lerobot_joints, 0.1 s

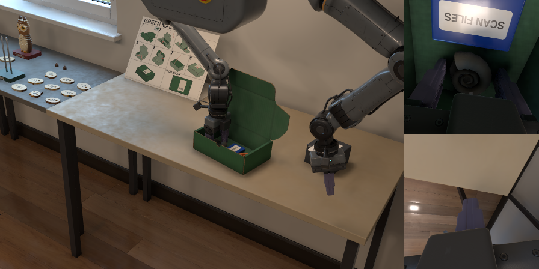R joints -19 70 -52 114 -24 -56 64, 110 -404 106, 0 -26 -97, 50 -84 22, 0. L joints 45 18 -116 81 -39 -38 47, 255 79 18, 5 -1 -100, -98 17 -5, 70. Torso joints 698. Base. Camera -1133 -727 973, 73 46 -50, 55 -83 5
{"right_j1.pos": -19.1, "right_j2.pos": 69.9, "right_j3.pos": -51.9, "right_j4.pos": 113.8, "right_j5.pos": -24.1, "right_j6.pos": -56.2, "right_j7.pos": 64.0, "right_grip.pos": 0, "left_j1.pos": 45.1, "left_j2.pos": 17.5, "left_j3.pos": -116.3, "left_j4.pos": 81.4, "left_j5.pos": -39.4, "left_j6.pos": -38.4, "left_j7.pos": 46.6, "left_grip.pos": 75, "t1.pos": 698.4, "forward.pos": 0.0, "left.pos": 0.0, "turn_left.pos": 0.0}

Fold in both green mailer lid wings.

{"right_j1.pos": -19.1, "right_j2.pos": 69.9, "right_j3.pos": -51.9, "right_j4.pos": 113.8, "right_j5.pos": -24.1, "right_j6.pos": -56.2, "right_j7.pos": 64.0, "right_grip.pos": 0, "left_j1.pos": 46.8, "left_j2.pos": 19.9, "left_j3.pos": -114.1, "left_j4.pos": 87.8, "left_j5.pos": -44.2, "left_j6.pos": -40.9, "left_j7.pos": 49.9, "left_grip.pos": 75, "t1.pos": 698.5, "forward.pos": -0.1, "left.pos": 0.1, "turn_left.pos": 0.0}
